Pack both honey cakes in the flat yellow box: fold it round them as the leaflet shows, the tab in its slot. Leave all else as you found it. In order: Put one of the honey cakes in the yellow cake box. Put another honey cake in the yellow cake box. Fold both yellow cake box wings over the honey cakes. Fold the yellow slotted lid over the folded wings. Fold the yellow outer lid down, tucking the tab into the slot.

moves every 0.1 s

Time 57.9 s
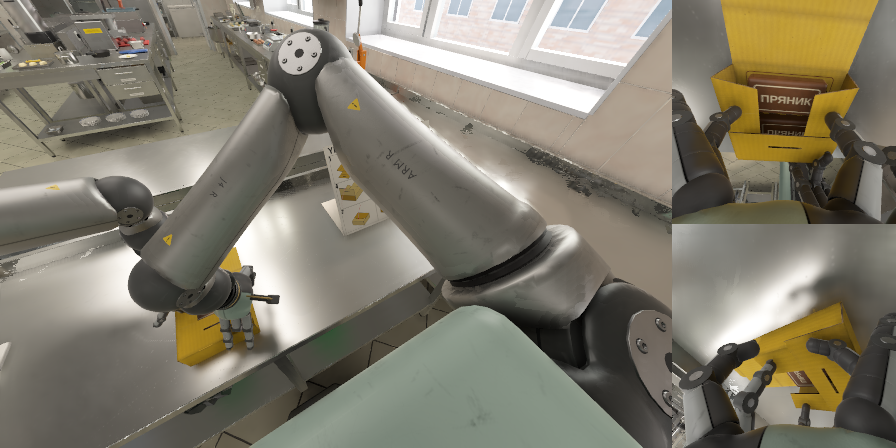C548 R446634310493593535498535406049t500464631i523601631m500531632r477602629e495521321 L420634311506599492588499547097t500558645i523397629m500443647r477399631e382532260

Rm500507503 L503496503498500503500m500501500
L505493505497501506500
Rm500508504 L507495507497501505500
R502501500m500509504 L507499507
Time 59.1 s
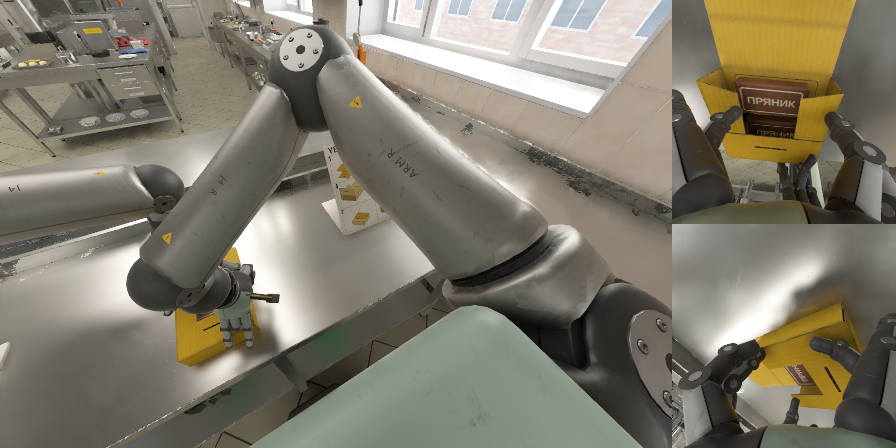C548 R446633311493593535498535406053t500464632i523601630m500535634r477602629e495520321 L425633316499599488589506546096t500558645i523397629m500444647r477399631e390530268

R501504499m500505501
R501505499 Lt500501500
R501505499
Rm500506502
Lt500501500
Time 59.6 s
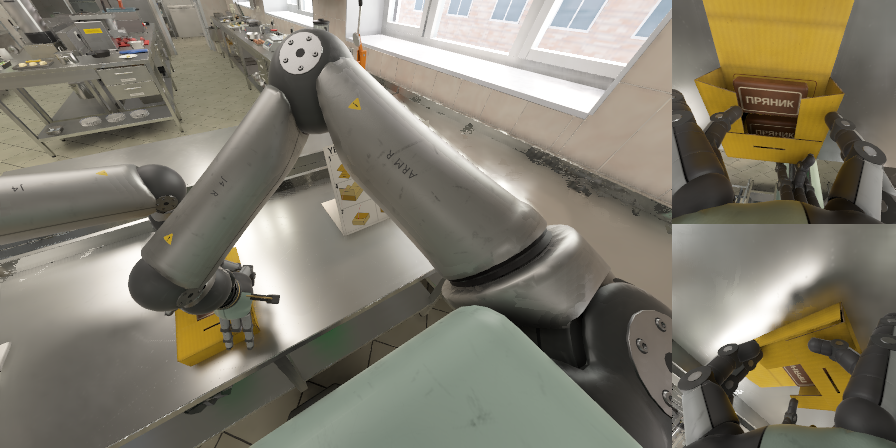C548 R446634310493593535498535406051t500464631i523601630m500533632r477602629e495521321 L425633316499599488589506546097t500558645i523397629m500444647r477399631e390531268

Rm500507503
L500500500500499500500t500499500m500501500r500498498
Rm500507504 L500493501502496499500t500495500m500505500
L499485502505493498500
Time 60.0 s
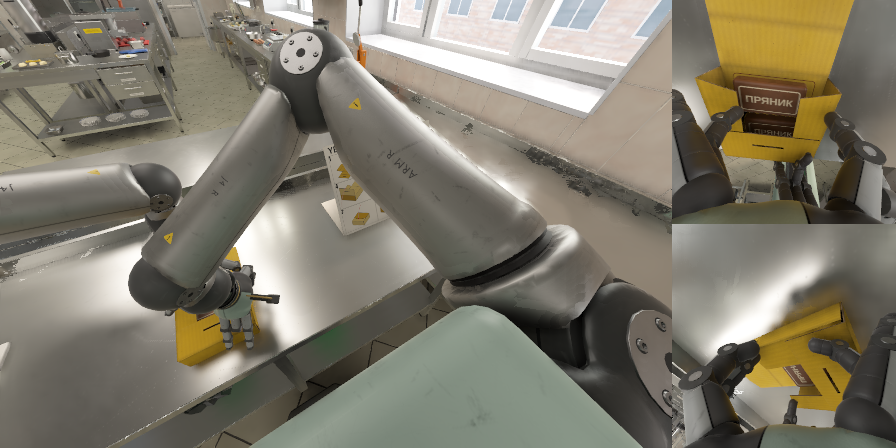C548 R446634310493594535498535406052t500464631i523601630m500533632r477602629e495521321 L425631317501600491587504550092t500556645i523397629m500446647r477400631e389530267

L495483504506489499500m500505500
Rm500507504 L492487505505485500500t500496500m500505500
L484492507503479501500t500493500m500505500
Rm500508505 L476495507502473502500t500491498m500505500
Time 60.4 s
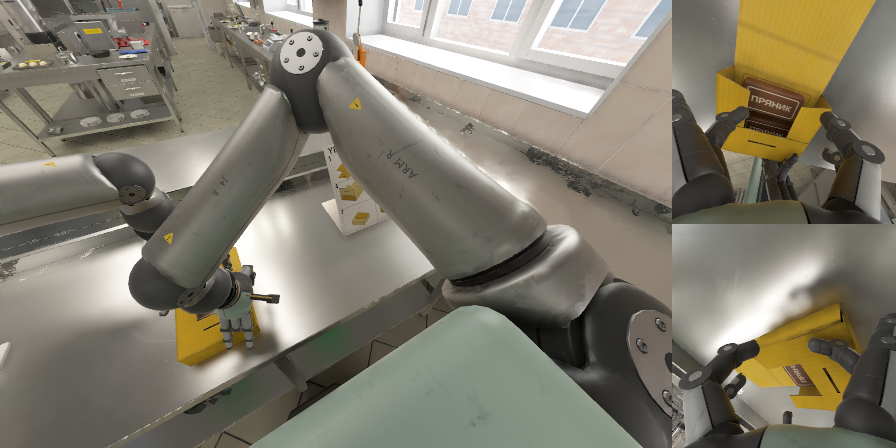C548 R446634311493594535498535406051t500464631i523601630m500533632r477602629e495521321 L419626320502600498570500571081t500551645i523397629m500452647r477400632e384529262

L470497508501467503500t500491497m500505500e497494494
L467497510501464503500t500492495m500505498e501491497
L469498513500463502500t500494493m500505496
Rm500509504 L472501515500463501500t500494492m500506494
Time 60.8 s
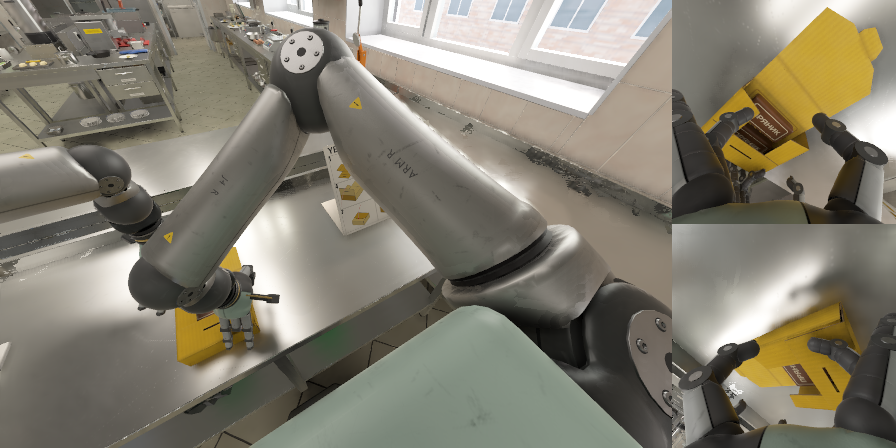C548 R446634311493594535498535406051t500464631i523601630m500533633r477602629e495520321 L405625325500600498522501598065t500541639i523397629m500459644r477400632e383528260

L474507521499461501500t500495493m500505493
L475513525499459501500m500504493
L477518526498459501500m500504493e517517523
L479520526499461500500m500503495e521516525
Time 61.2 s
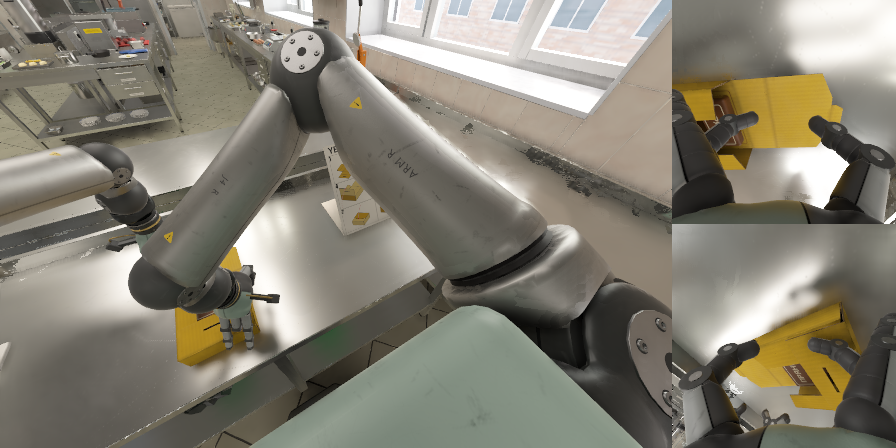C548 R446634310493594535498534406051t500464632i523601630m500533633r477602629e495520321 L394632335502600496461505592053t500536633i523397629m500465635r477400632e387535267

Rm500509504 L485518523500466500500t500500499e519520522
Rm500510504 L491518518500471500500t500499502m500503499e517524519
L496518513499476500500t500496502i500503502m500510497r500500499
L499518509499480500500t500500499i500501500m500499500r500497498
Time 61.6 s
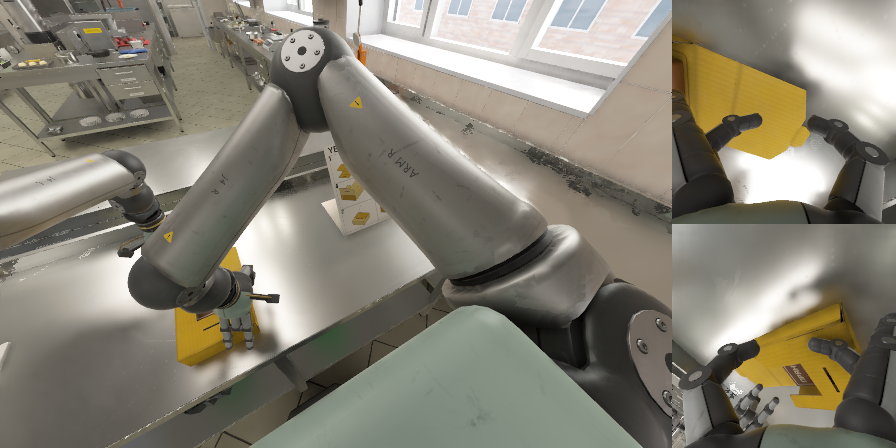C548 R446633310493594535498534406051t500464632i523601630m500533633r477602629e495520321 L390640343505600495427507567045t500534634i523399631m500471632r477401633e395544275

L501515505500486500500i500499499m500497500r500496496
L502511503500491500500r500497498
Lr500496496
Lr500497497
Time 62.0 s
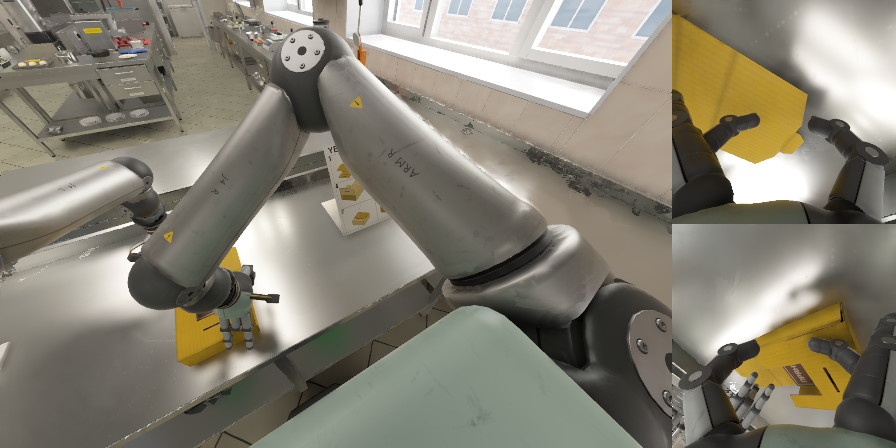C548 R446633310493594535498534406052t500464632i523601630m500533633r477602629e495520321 L390644344506600495419507558051t500535631i523397629m500466633r477399630e397549277

L501499499r500498498
Rm500510504
L501500499
L500504499
L500508499
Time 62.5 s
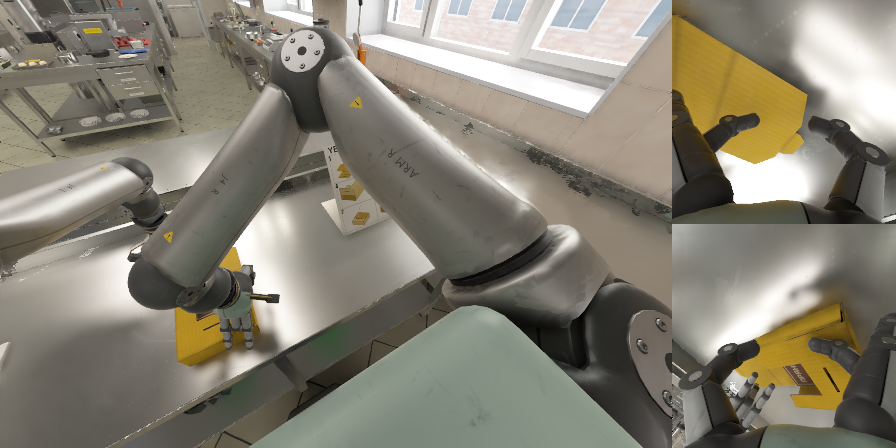C548 R446633310493594535498535406052t500464632i523601630m500533633r477602629e495520321 L390645344506600496419507559052t500536631i523397629m500466633r477397629e397549277

L501510499
L502510499
L503508498
L504504497
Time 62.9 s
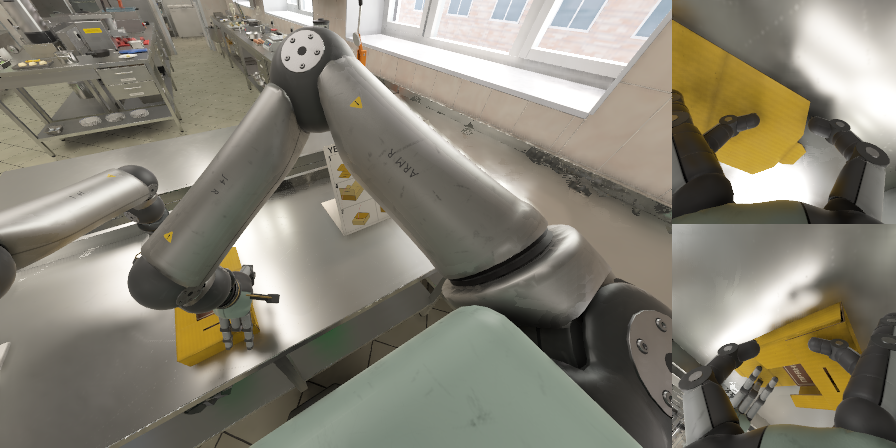C548 R446633310493594535498534406052t500464632i523601630m500533633r477602629e495520321 L391650344506600495419507559052t500536631i523397629m500466633r477397629e397552278

L505501496
Rm500511504 L506500495
L507500495
L508500494
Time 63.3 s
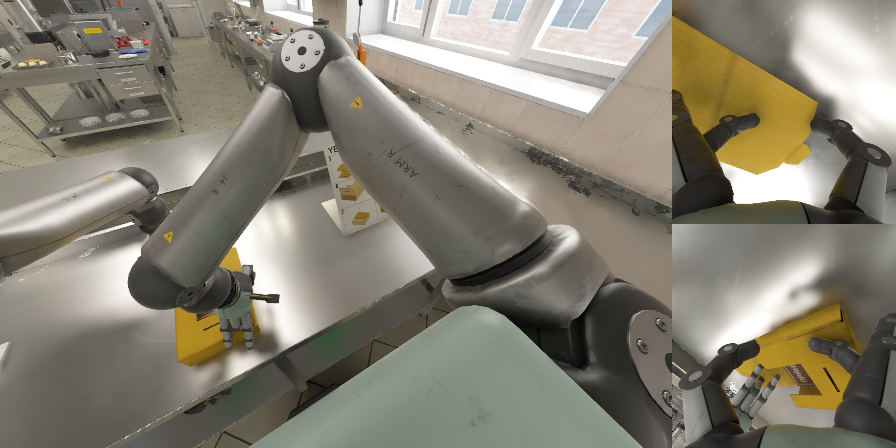C548 R446633310493594535498535406052t500464632i523601630m500534633r477602629e495520321 L392650343505600496419506559054t500539632i523397629m500466633r477397629e395551276

L507501494t500497500
L506501495t500494499
L505502496t500492499
Lt500490498
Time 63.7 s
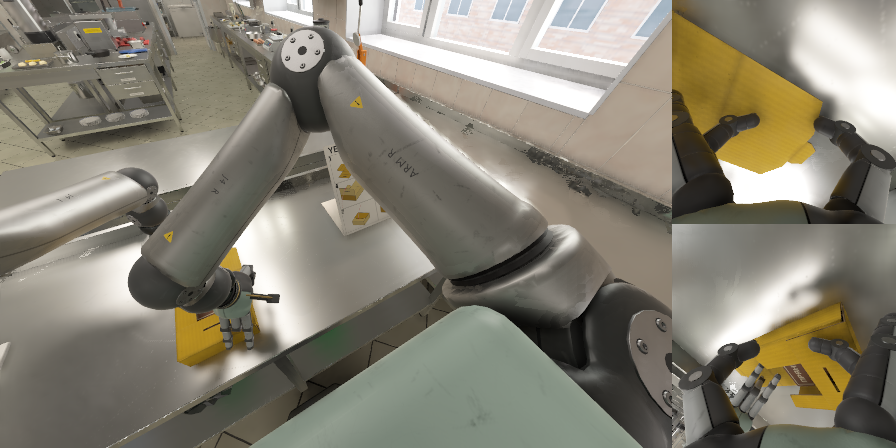C548 R446633310493594535498534406052t500464632i523601630m500534633r477602629e495520321 L393649342505600497419506559057t500541633i523397629m500466633r477397629e394551275

Lt500489498
Lt500488498
L504502496499500499500
L504498497t500487497
L503494498t500487497
L503490498t500486497
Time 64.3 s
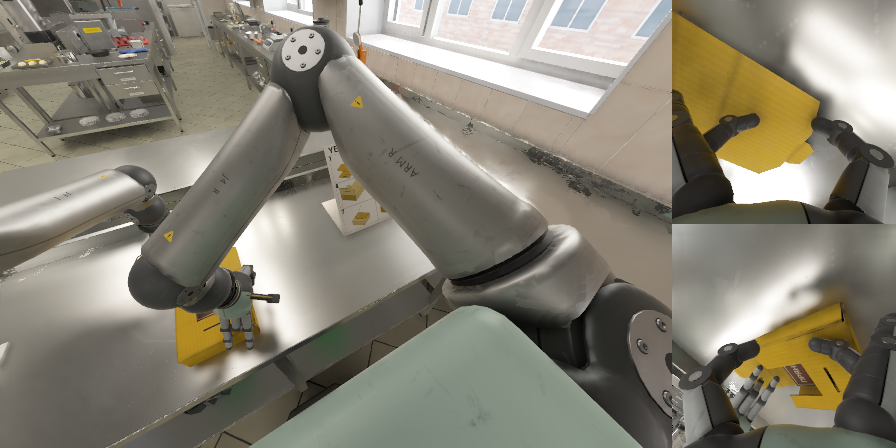C548 R446633310493594534498534406052t500464632i523601630m500534633r477602629e496520321 L393648342505600496419506558055t500539633i523397629m500466633r477397629e394550275

L504488496t500486496
L505486495
L506485494
L507485492t500487495
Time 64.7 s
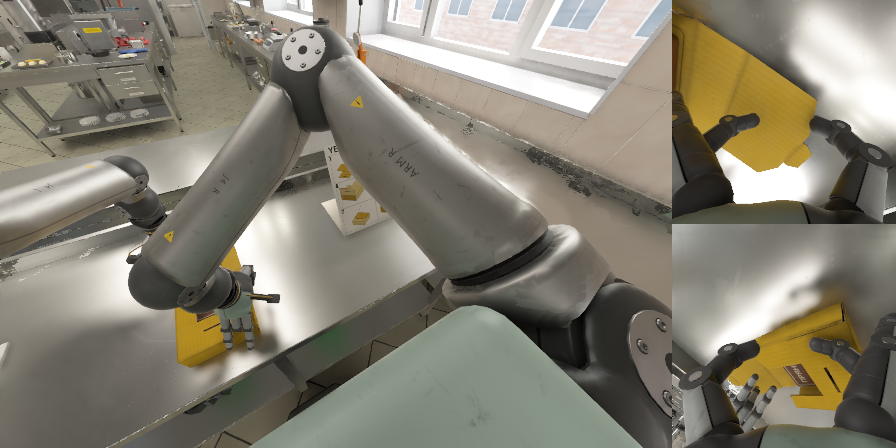C548 R446633310493594534498534406053t500464632i523601630m500535633r477602629e496520321 L393641341505600497419506558053t500537632i523397629m500466633r477397629e393547273

L507484491e497487496
Rm500509504 L508485490e497484495
L509485488
L511485485t500489497
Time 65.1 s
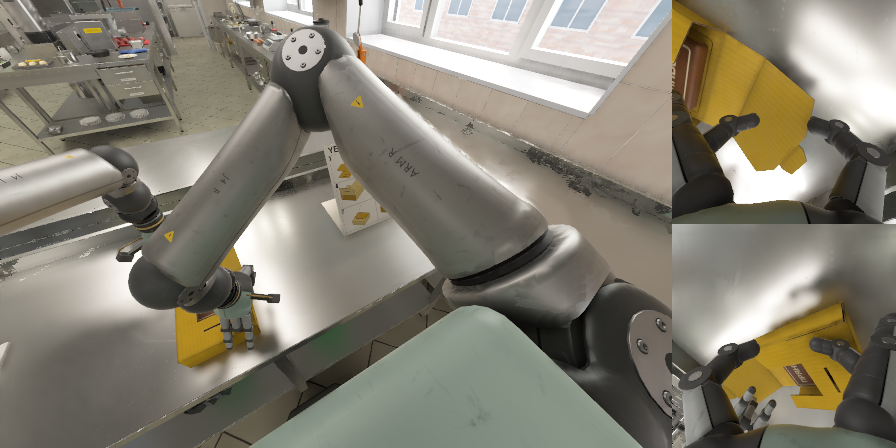C548 R446633310493594534498534406053t500464632i523601630m500535633r477602629e496520321 L395634338505600497419506558050t500534630i523397629m500466633r477397629e390540270

L511486484t500490498e493486490
L509491489t500491499e498488495
Rm500508504 L505497496t500493500e504496503
L498504507499503499500t500496501e511502511
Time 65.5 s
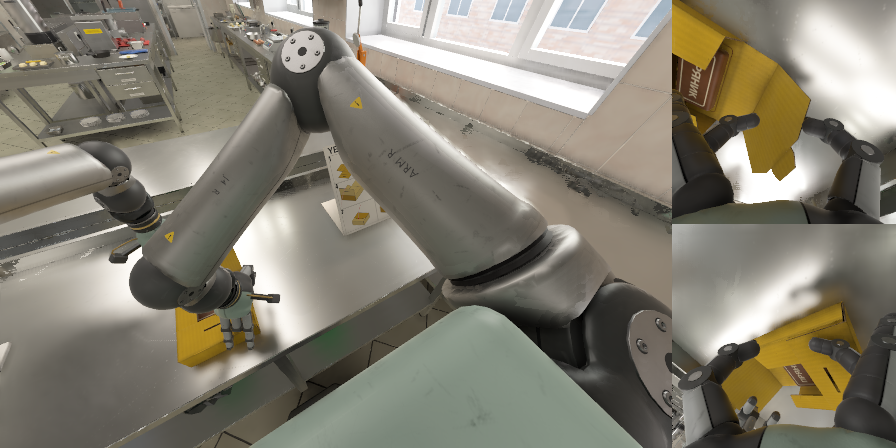C548 R446634311493594534498534406052t500464632i523601630m500534633r477602629e495520321 L396630335505600496419506559044t500528629i523397629m500466633r477397629e387535267

L493507517500504500500t500499501
L492511523500504500500t500501501
L493515525500504501500t500502501
L496518520501503502500t500505501
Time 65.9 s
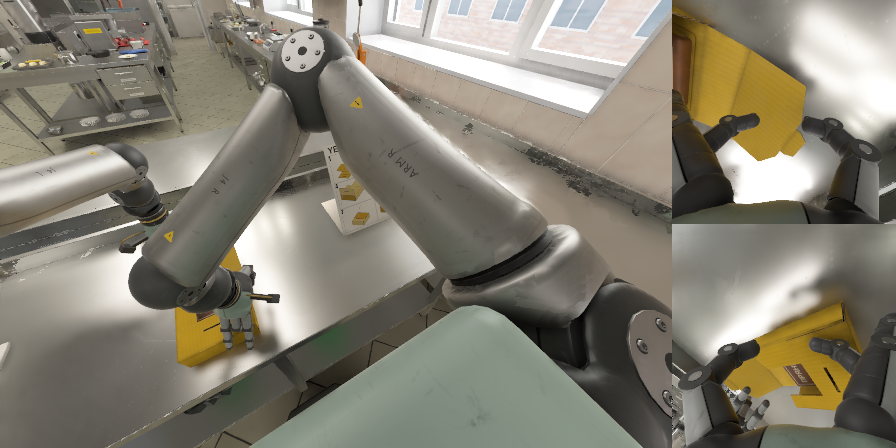C548 R446633310493594534498534406052t500464632i523601630m500534633r477602629e495520321 L392636345504600496423506563045t500529630i523397629m500466633r477397629e396539276

Rm500508504 L499519513502503502500t500507501
L500518506502503501500t500506501
L501514503501503501500
L501508501
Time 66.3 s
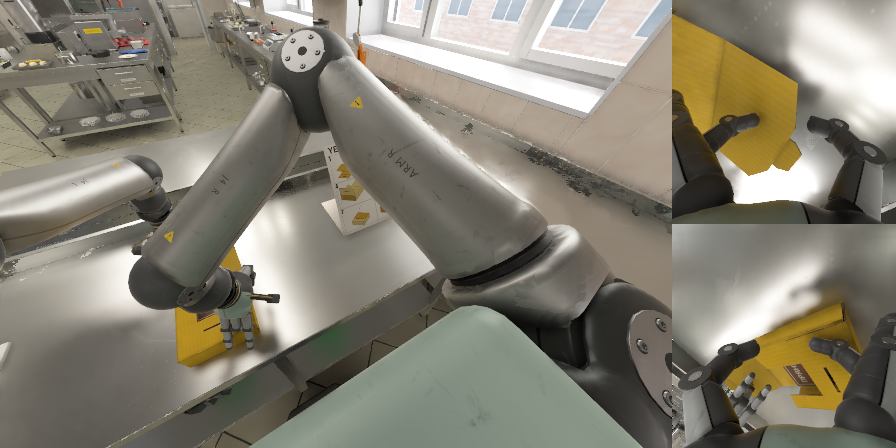C548 R446633310493594534498534406052t500464632i523601630m500534633r477602629e495520321 L392644348503600497426504567050t500535631i523397629m500466633r477397629e400545279

Rm500507504 L500502500
L500500499t500501500
L501500499501500500500
hold
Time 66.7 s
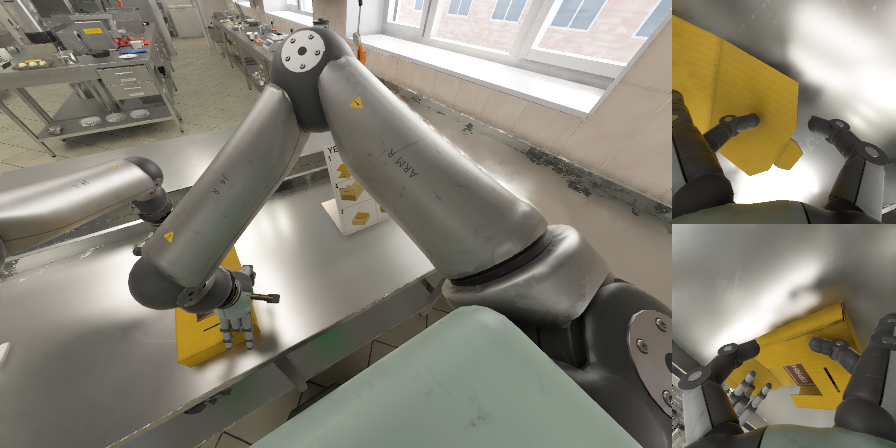C548 R446633310493594534498534406052t500465632i523601630m500534633r477602629e495520321 L392644348503600498426503567051t500535632i523397629m500466633r477397629e400546279

L500499499
L501499500t500501502m500498502
L507499501499500499500t500504506m500495507
L514498502498500498500t500502504m500499502
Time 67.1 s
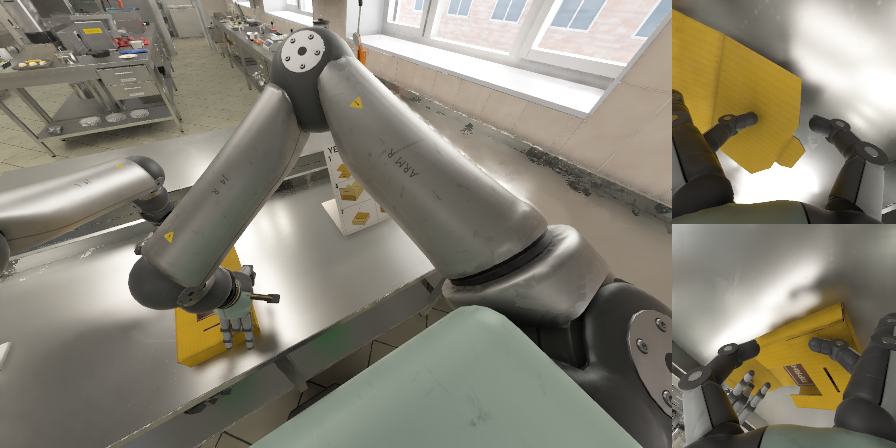C548 R446634310493594534498534406052t500465632i523601630m500534633r477602629e495520321 L394644348504600497426505567057t500538635i523397629m500463637r477397629e401546280

L519496505499500500500t500504505m500497505
L523496507501500502500t500503505m500497505
L521497507504500504500m500496505
L518499506505500506500
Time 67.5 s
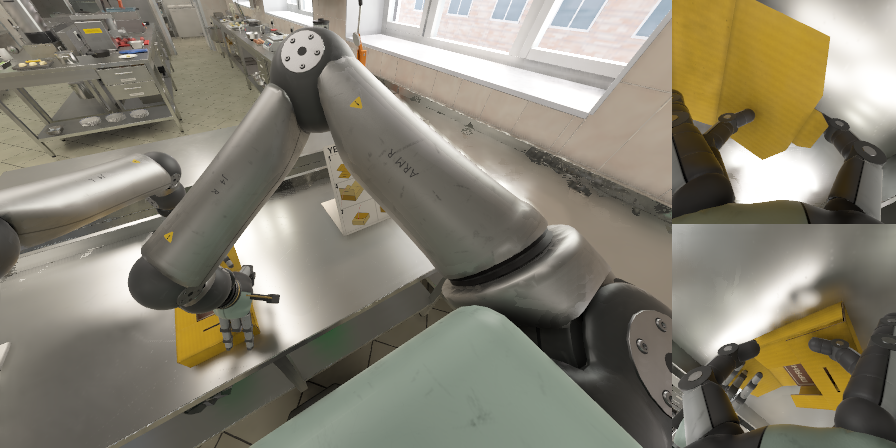C548 R446633310493594534498534406052t500465632i523601630m500534633r477602629e495520321 L403642351500600500426500567065t500542641i523397629m500459642r477397629e403545281

L511500504506500507500
L505502502506500506500
L502502502505500504500
L501503501503500503500t500499499m500501501
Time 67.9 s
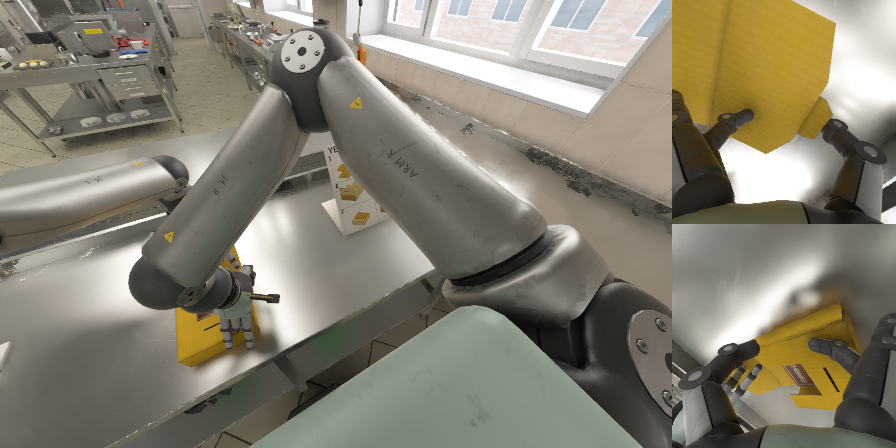C548 R446634310493594535498535406051t500465632i523601630m500534633r477602629e495520321 L404643353492599507426489566067t500543641i523397629m500458642r477397629e401543280

L500506502500500500500
L500510503498500497500t500500499
L500510502497500497500
L501508500498499498500t500499500
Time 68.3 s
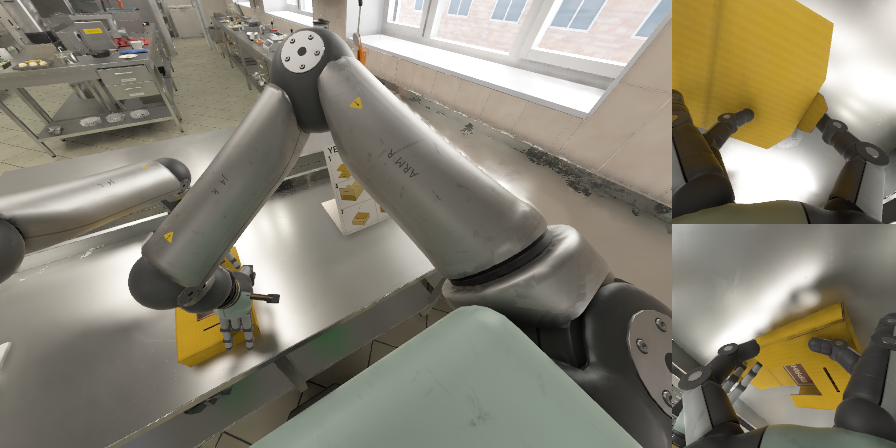C548 R446634310493594534498534406052t500465632i523601630m500534633r477602629e495520321 L404646353495600504426494567068t500544640i523397629m500458642r477397629e403546281

L502505497500499500500
L504502495503500503500t500498500m500501501
L504500493504500504500
L505500491503500503500
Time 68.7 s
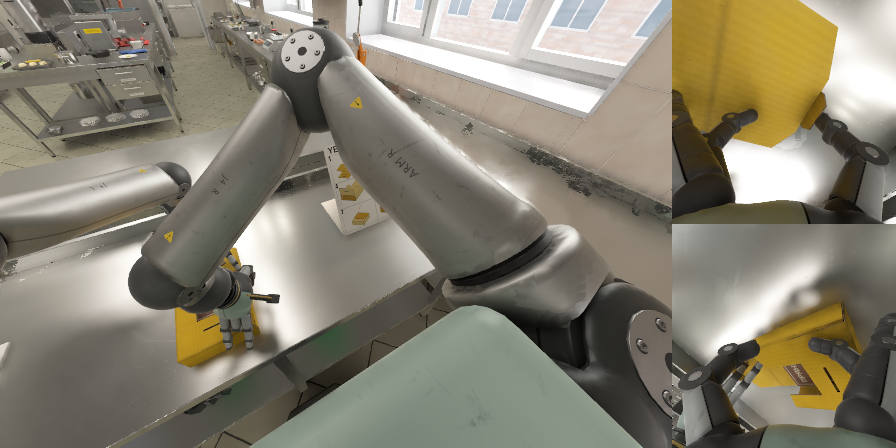C548 R446634310493594534498534406052t500465632i523601630m500534633r477602629e495520321 L405646352492599507426490566063t500544641i523397629m500463642r477397629e401545279

L505500490t500497500m500496501
L505500490m500495501
L505500490498500499500m500494501
L504501491496500496500m500494501
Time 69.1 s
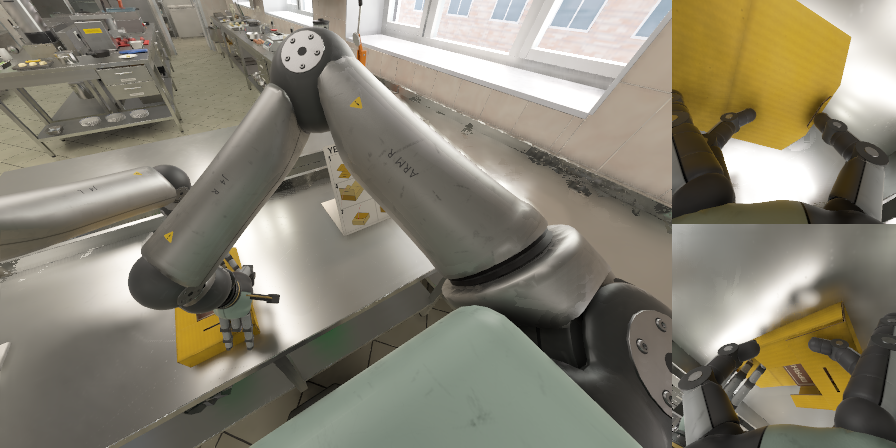C548 R446633310493594534498534406052t500465632i523601630m500534633r477602629e495520321 L407646348493600506426491566066t500543641i523397629m500459643r477397629e398544277

L503501494495500495500t500497500
L502501496496500495500t500496500m500500499
L501501498497500496500
L500499499497500498500m500502499
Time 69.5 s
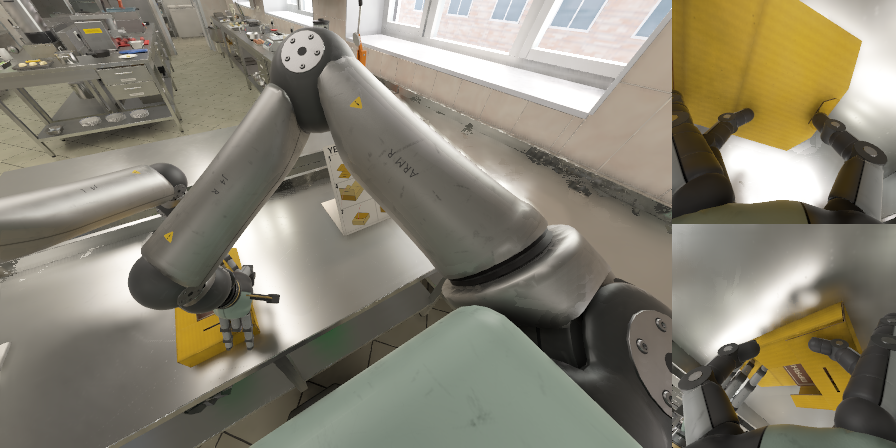C548 R446633310493594534498534406052t500465632i523601630m500534633r477602629e495520321 L408646347500600500426500567065t500542641i523397629m500458643r477397629e398545278

L499491500498500499500
L498483502t500498498m500502498
L495480503500499499500t500498500i500502501m500506500r500501501
L491483502500497499500t500497500i500505504m500508500r500504504
